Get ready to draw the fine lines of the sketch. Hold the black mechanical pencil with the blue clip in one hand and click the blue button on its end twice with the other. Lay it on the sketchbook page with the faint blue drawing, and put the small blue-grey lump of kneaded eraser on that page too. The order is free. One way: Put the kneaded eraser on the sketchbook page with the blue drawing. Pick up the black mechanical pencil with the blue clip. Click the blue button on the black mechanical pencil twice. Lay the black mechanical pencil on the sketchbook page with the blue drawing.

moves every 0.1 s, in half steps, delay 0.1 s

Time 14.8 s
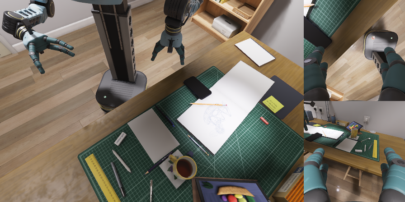C561 R413609356578523443444487418112t519434631i519566631m481566631r481434631e358619459 L522623375500600500401500514112t519566631i519434631m481434631r481566631e548597441

R498500501 L498498501
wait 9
Rt500507503i500497502m500497502r500503502
Rt500532509i500484506m500484506r500516506
Rt500560506i500465509m500465509r500535509
Rt500579492i500456507m500456507r500544507
Rt500573477i500459503m500459503r500541503
Rt500543480
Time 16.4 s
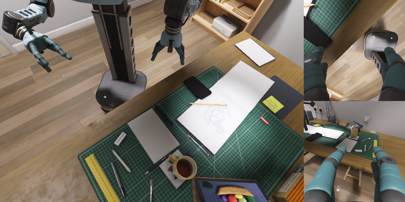C561 R413609356578523443444487418012t519504636i519531640m481531640r481469640e358619459 L522623375500600500401500514112t519566631i519434631m481434631r481566631e548597441

Rt500518488i500492500m500494500r500506500
Rt499514490i500490500m500498499r500502499
Rt495504496i500483494m500498495r500502495
Rt488491501i500478482m500496482r500504482
Rt487485502i500484471m500497473r500503473
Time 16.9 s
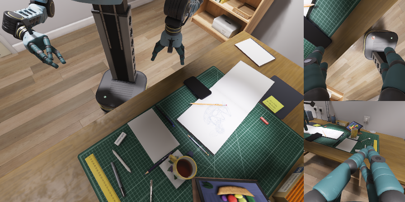C561 R413609356578523443444487418000t516518629i519528640m481514638r481486638e358619459 L522623375500600500401500514112t519566631i519434631m481434631r481566631e548597441

Rt488483502i500489471m500500471r500500471
Rt494488501i500495477
Rt496493501i500500490
Ri500502497m500501495r500499495
Rt499500500i500500497 Lt500499500i500501500m500501500r500499500
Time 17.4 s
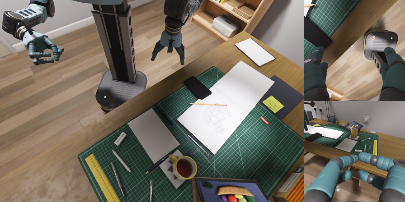C561 R413609356578523443444487418000t502500632i519514610m481512607r481488607e358619459 L522623375500600500401500514112t519566631i519434631m481434631r481566631e548597441

Rt499500500i500499496 L502500496t500488500i500512500m500512500r500488500
L504498486497502500500i500512500m500512500r500488500e512488492
Rt499500500i500498498 L510496468494502502500t500489500i500511500m500511500r500489500e524474485
Ri500499499 L517494446488504505500t500489500i500511500m500511500r500489500e536454477
L525492418481508506500t500489497i500511499m500511499r500489499e546438471
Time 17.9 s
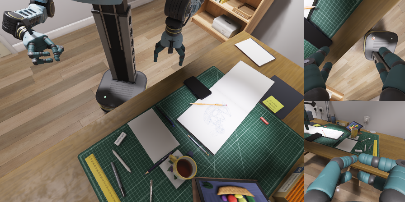C561 R413609356578523443444487418000t501500632i519513606m481512606r481488606e358619459 L523622373499600499401499515091t519553631i519446631m481446631r481554631e551594439

L532490396474512509500t500489493i500511495m500511495r500489495e543438464
L536488379468514512500t500486485i500511488m500511488r500489488e531454460
L540488371462516514500t500485483i500517482m500517482r500483482
L541486367458516512500t500488487i500514485m500514485r500486485e505500459
L543486366455516515500i500511488m500511488r500489488
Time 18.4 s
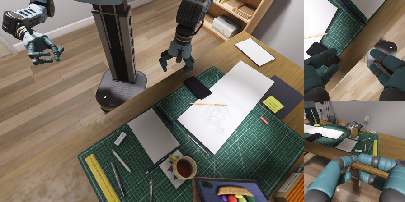C561 R413609355578523443444487418000t501500632i519513606m481512606r481488606e358619459 L528621354492599485403496522054t519533618i519463622m481463622r481537622e557585433

L543486366454518513500t500497497i500504495m500504495r500496495
L543488366452518515500t500498498i500502497m500502497r500498497
L543488366452518515500t500498499i500502499m500502499r500498499
L543488366452518515500t500495498i500508497m500508497r500492497
L543488366452518515500t500498499i500503499m500503499r500497499
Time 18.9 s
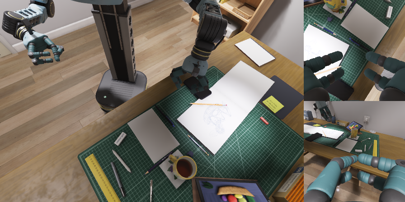C561 R413609355578523443444487418000t501500632i519513606m481512606r481488606e358619459 L537619325478588458407494536035t519525610i519474611m481474611r481526611e557586422

L543488366454518513500t500496498i500506497m500506497r500494497
L543488366456516514500t500502500i500497500m500497500r500503500
L546488366458514512500t500503501
L542488374464512510500
L536488385468510509500
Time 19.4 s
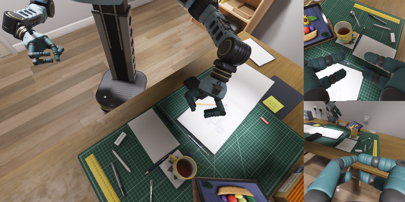C561 R413609355578523443444487418000t501500632i519513606m481512606r481488606e358619459 L545617299464570439412496548033t519525609i519476609m481476609r481524609e552587405

L524490408477508507500
L514492433484506503500
L505494459490502501500
R498498504
L499496493497500500500
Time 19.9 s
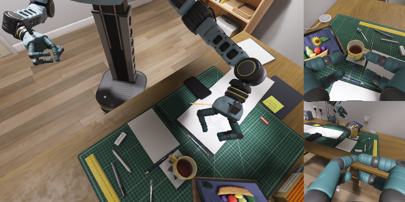C561 R413609355578523443444487418000t501500632i519513606m481512606r481488606e358619459 L550615283458561433415499552035t519526610i519475609m481475609r481525609e545587392

hold
L498498501
hold
hold
hold
hold
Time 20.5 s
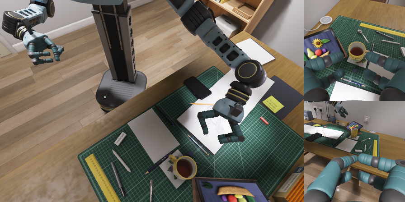C561 R413609356578523443444487418000t501500632i519513606m481512606r481488606e358619459 L550615282458560432415500552035t519526610i519475609m481475609r481525609e545587391

L497496505
hold
hold
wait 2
R498502501 L497500503
R498512501e502512499 L497508503e500510500
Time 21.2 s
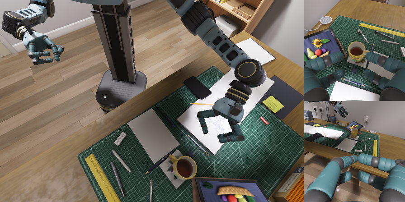C561 R413609356578523443444487418000t501500632i519513606m481512606r481488606e358619459 L550615283458560432415500552035t519526610i519475609m481475609r481525609e545587392

R498526501e502526499 L497522503e500526500
R497542503e500542500 L498540504e500542500
R497556503e501552502 L500556503e499554498
R498566501e500556503 L498566501e496560498
R500566503e501558502 L498564501e496560498
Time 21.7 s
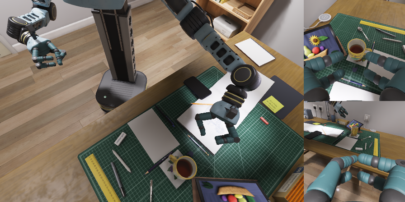C561 R413617355578523443444487418000t501500632i519513606m481512606r481488606e358626460 L550623283458560432415500552035t519526610i519475609m481475609r481525609e545594392

R500564503e501558502 L498560501e499560498
R498560504e500558500 L497556503e499560498
R497558503e500558500 L497556503e500558500
R497554503e499558498 L497554503e500558500
R498558501e499558498 L498556501e499558498
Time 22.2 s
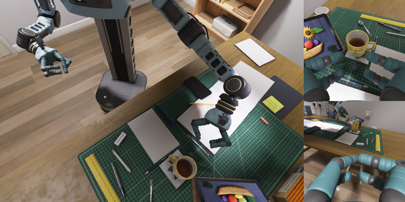C561 R413628356579523443444487418000t501500632i519513606m481512606r481488606e358635460 L550634283458560432415500552035t519526610i519475609m481475609r481525609e545603392

R498558501e499558498 L500556503e499558498
R498556501e500558497 L500554503e499558498
R498556501e502558499 L498554501e500558500
R500554503e502558499 L497554503e500558500
R500556503e500558500 L497554503e500558500
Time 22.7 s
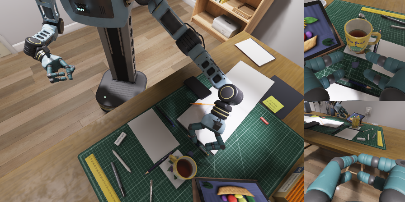C561 R413640355578523443444487418000t501500632i519513606m481512606r481488606e358648460 L550646283458560432415500552035t519526610i519475609m481475609r481525609e545617392

R500552503e499558498 L498550501e500556500
R498542501e498556494 L498540501e503552500
R498526501e498540494 L498524501e502536499
hold
hold
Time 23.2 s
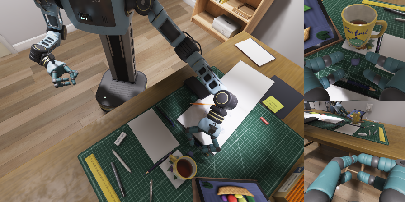C561 R413647355578523443444487418000t501500632i519513606m481512606r481488606e358657459 L549653283458560432415500552035t519526610i519475609m481475609r481525609e545625392

hold
hold
L496504498
L491510492
L482520482
L474528472
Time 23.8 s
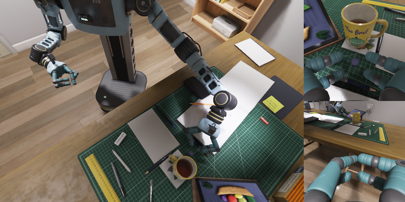C561 R413647355578523443444487418000t501500632i519513606m481512606r481488606e358657459 L549654282458560432415500552035t519526610i519475609m481475609r481525609e544626390

L471534469
L472536471
L479536479
L485534486
L491528492
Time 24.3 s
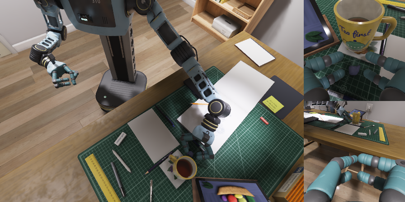C561 R413647355578523443444487418000t501500632i519513606m481512606r481488606e358657459 L544661276458560432415500553035t519526610i519475609m481475609r481525609e539626385

L495524497
L497516500
hold
R498500501
Lm500499501r500501501
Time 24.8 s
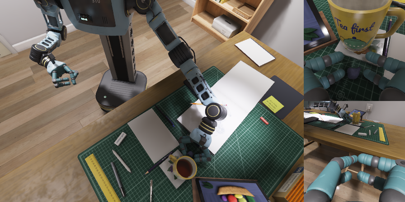C561 R413647356579523443444487418000t501500632i519513606m481512606r481488606e358657459 L544664276458560432415500552035t519526610i519475609m481475609r481525609e538626384

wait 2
Lt500496499i500505500m500505500r500495500
L498510501
Lt500496499
Lt500495500i500505500m500505500r500495500
L500510500t500495500i500505500m500505500r500495500
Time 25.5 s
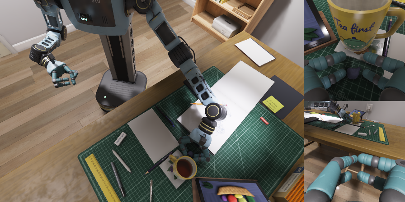C561 R412647356579523443444487418000t501500632i519513606m481512606r481488606e358657459 L544664276458560432415500552025t519521609i519480609m481478609r481523609e538626383

Lt500495500i500505500m500505500r500495500
Lt500495500i500505500m500505500r500495500
Lt500495500i500505500m500505500r500495500
Lt500495500i500505500m500505500r500495500
Lt500495500i500505500m500500499r500500499
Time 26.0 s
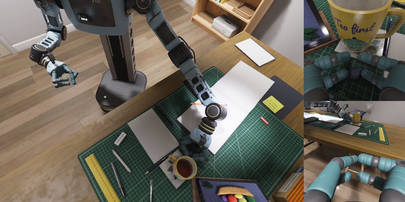C561 R412647356579523443444487418000t501500632i519513606m481512606r481488606e358657459 L544664275458560432415500552009t519513609i519487609m481482609r481520609e538626383

Lt500495500i500505500m500499500r500501500
L498508501t500495500i500505500
L501494504t500495500i500505500
L502478509t500495500i500505500
L508456519t500495500i500505500
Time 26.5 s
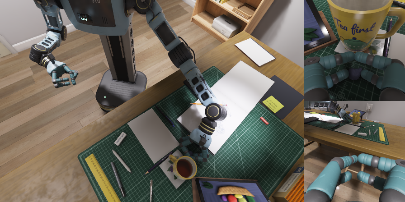C561 R413647355579523443444487418000t501500632i519513606m481512606r481488606e358658459 L544664275458561432415500552000t519506610i519493610m481482609r481520609e538626384

L517436533t500494499i500506499
L528436560t500498499i500503498m500501500r500499500
L537448587t500498497i500504496m500503499r500497499
L544466610
L546480621t500498497
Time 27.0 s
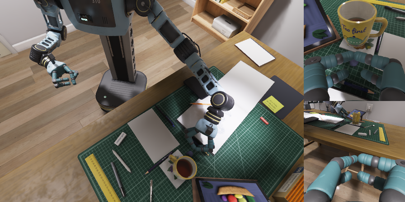C561 R413647356579523443444487418000t501500632i519513606m481512606r481488606e358657459 L550654287459560432414500552000t519505610i519493611m481484609r481519609e547627396

L541496612t500499498
L534512595
L523522564i500503498e513508558
L514528538e505508533
L506522519t500500499i500501499m500504501r500496501
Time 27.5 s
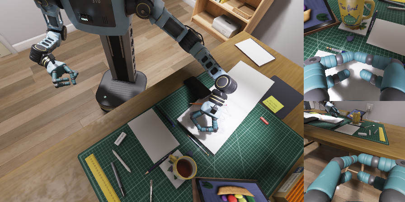C561 R413647356579523443444487418000t501500632i519513606m481512606r481488606e358658459 L556656303458560432415500552000t519506609i519494610m481484608r481518608e553629412

hold
Lm500504501r500496501
Lt500499500i500501499m500505500r500495500
L500498503m500505500r500495500
Lm500505500r500495500
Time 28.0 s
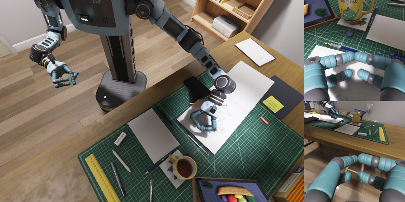C561 R413647356579523443444487418000t501500632i519513606m481512606r481488606e358658459 L556658304458560432415500552000t519507610i519493610m481491609r481512609e553629413

Lm500505500r500495500
Lr500495500
L499496498t500512499i500486499m500488500r500510500
L496494493t500517500i500480500m500482501r500518501
L490490479t500517500m500482500
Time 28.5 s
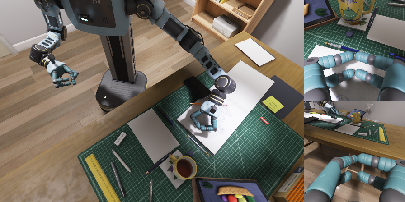C561 R413647356578523443444487418000t501500632i519513606m481512606r481488606e358658459 L557658304458560432415500552009t519512609i519488610m481489610r481512610e553629413

L483484465t500511501
L474480446497500500500
L469480427t500502500i500499500
L464484418t500499500
L465490419498500501500t500499500
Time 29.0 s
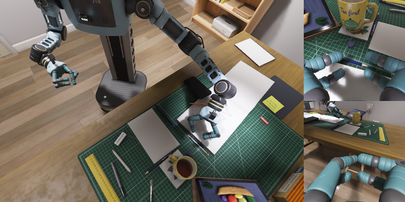C561 R413647356578523443444487418000t501500632i519513606m481512606r481488606e358658459 L552655293458560432415500553036t519526610i519474610m481475610r481526610e550628403

L470492434t500499500
L477496451t500501500
L485496470t500501500
L490498485
hold
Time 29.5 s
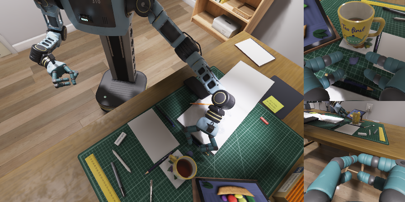C561 R413647356578523443444487418000t501500632i519513606m481512606r481488606e358658459 L548655283457559432415499553036t519526610i519474610m481475610r481526610e546627393

hold
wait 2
L496502495
L490508488
L482520473
L474528464
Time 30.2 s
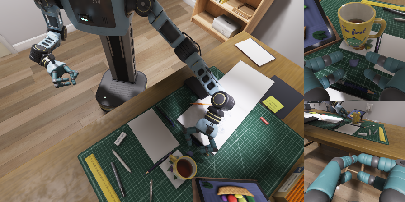C561 R413647356578523443444487418000t501500632i519513606m481512606r481488606e358658459 L547655282457559431415500553036t519526610i519474610m481475610r481526610e544627391

L474534464
L478534471
L484532482
L491526489t500496499i500504499m500504499r500497499
L495518497
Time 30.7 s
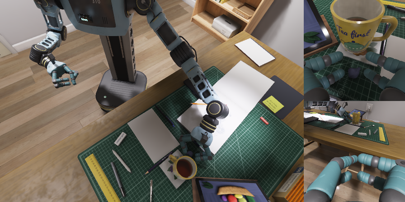C561 R413647355578523443444487418000t501500632i519513606m481512606r481488606e358658459 L544661276457559432415499553036t519526610i519474610m481475610r481526610e539627385

L497512500m500504499r500497499
Lt500495500i500506499m500505500r500496499
Lt500495500m500505500r500494500
Lt500495500i500505500m500505500r500495500
Lt500495500i500505500m500505500r500495500
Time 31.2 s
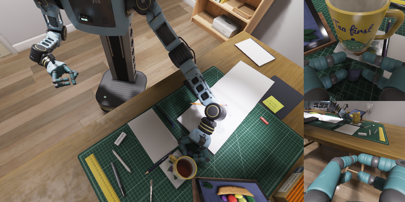C561 R413647356578523443444487418000t501500632i519513606m481512606r481488606e358658459 L543664275457559431415500553021t519518609i519481609m481481609r481521609e538627384

Lt500495500i500505500m500505500r500495500
Lt500495500i500505500m500505500r500494500
Lt500495500i500505500m500505500r500494499
Lt500495500i500505500m500506499r500494499
Lt500495500i500505500m500501499r500496499
